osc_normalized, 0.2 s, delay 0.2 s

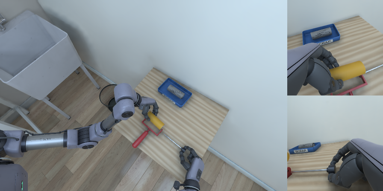R 759 -37 20, -4 79 -61, 92 26 28, 8, tips 14 30 124, 22 62 126, 5 44 63, -12 43 56, -28 40 51. L 668 166 74, -4 -51 -86, -85 -44 30, 30, tips 15 -25 124, 23 -70 125, 5 -71 125, -12 -43 56, -28 -40 51. Base. Camera 594 -72 802, 9 44 -89, 94 -34 -7

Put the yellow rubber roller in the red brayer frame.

[-0.007, 0.008, 0.001, 0.000, 0.000, -0.014, 1.00, 0.000, 0.000, 0.000, 0.000, 0.000, 0.000, 0.000, 0.000, 0.000, 0.000, 0.000, 0.000, 0.000, 0.000, 0.000, -0.012, -0.011, -0.046, 0.000, 0.000, 0.000, 0.70, 0.000, 0.000, 0.000, 0.000, 0.000, 0.000, 0.000, 0.000, 0.000, 0.000, 0.000, 0.000, 0.000, 0.000, 0.000, 0.000, 0.000, 0.000]
